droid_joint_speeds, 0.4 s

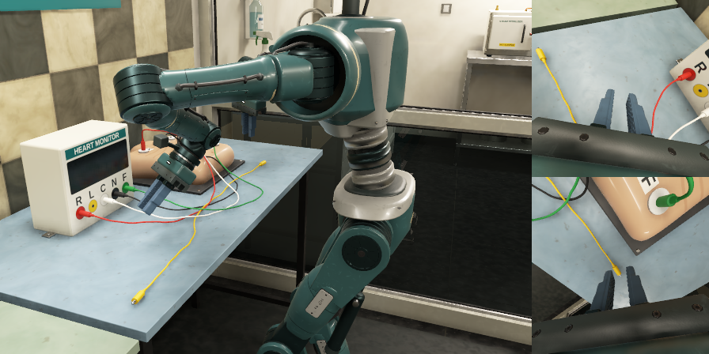R joints 76 62 -87 119 72 -89 -10, 400 -281 128, 7 -13 -99, 92 -38 12, 20. L joints 88 47 -123 128 40 -101 -34, 393 298 99, 41 58 -71, 82 -57 1, 20. Torso joints 424. Base. Camera -223 1132 538, 35 -87 -35, -93 -37 1

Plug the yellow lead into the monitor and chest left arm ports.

[0.05, -0.60, -0.49, -0.24, -0.20, -0.66, 0.06, 0.82, -0.08, 0.51, 0.06, 0.03, 0.29, -0.19, 0.44, 0.82, -0.002, 0.000, 0.000, 0.000]
